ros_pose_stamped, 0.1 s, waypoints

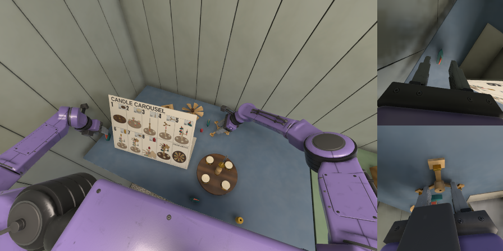R 597 -21 24, 0 50 -87, -100 0 0, 45. L 350 580 79, 24 8 -97, 32 -95 0, 42. Base. Head 17 56. Camera 118 21 711, 54 16 -83, 29 -96 0
right_pose: {position: {x: 0.5967, y: -0.0205, z: 0.0238}, orientation: {x: -0.684, y: 0.682, z: 0.184, w: 0.182}}
right_gripper: {position: 0.0451}
left_pose: {position: {x: 0.3504, y: 0.5796, z: 0.0787}, orientation: {x: -0.978, y: -0.162, z: -0.127, w: 0.020}}
left_gripper: {position: 0.0417}
base: {forward: 0.0000, left: 0.0000, turn_left: 0.000}
head: {pan: 0.296, tilt: 0.977}

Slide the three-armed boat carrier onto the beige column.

right_pose: {position: {x: 0.5970, y: -0.0208, z: 0.0248}, orientation: {x: -0.684, y: 0.682, z: 0.184, w: 0.182}}
right_gripper: {position: 0.0141}
left_pose: {position: {x: 0.3505, y: 0.5796, z: 0.0788}, orientation: {x: -0.978, y: -0.161, z: -0.127, w: 0.020}}
head: {pan: 0.309, tilt: 0.977}
